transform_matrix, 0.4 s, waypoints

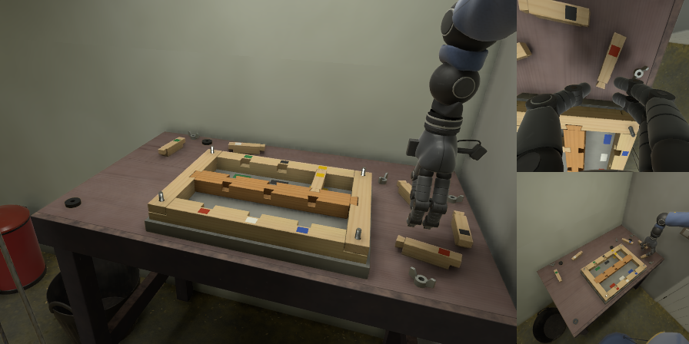R 545 -728 107, 0 0 -100, -100 -2 0, 38, tips 0 -33 176, 15 28 177, -15 28 177. Base. Camera -142 -558 499, 87 22 -45, 26 -97 3
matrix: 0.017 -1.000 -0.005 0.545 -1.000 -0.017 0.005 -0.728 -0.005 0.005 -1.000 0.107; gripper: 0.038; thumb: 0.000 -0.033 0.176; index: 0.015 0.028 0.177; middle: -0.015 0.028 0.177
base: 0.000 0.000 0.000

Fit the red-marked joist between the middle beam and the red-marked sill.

matrix: -0.220 -0.976 0.001 0.534 -0.975 0.220 0.004 -0.756 -0.004 0.000 -1.000 0.082; gripper: 0.043; index: 0.015 0.032 0.178; middle: -0.015 0.032 0.178
